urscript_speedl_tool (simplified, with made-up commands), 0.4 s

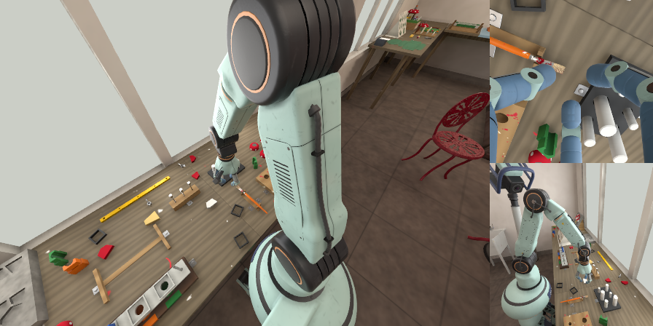R -66 587 387, 0 100 -1, -64 1 76, 31, tips 0 -24 146, 20 11 147, -20 11 146. Base. Camera 725, 0 78 63, 100 0 0

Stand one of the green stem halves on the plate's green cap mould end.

speedl(in_tool([-0.239, 0.059, 0.011, -0.01, 0.01, 0.03]), a=5)
rq_move(200)
set_thumb([0.000, 0.000, 0.000])
set_index([0.000, 0.000, 0.000])
set_middle([0.000, 0.000, 0.000])
set_base([0.000, 0.000, 0.000])
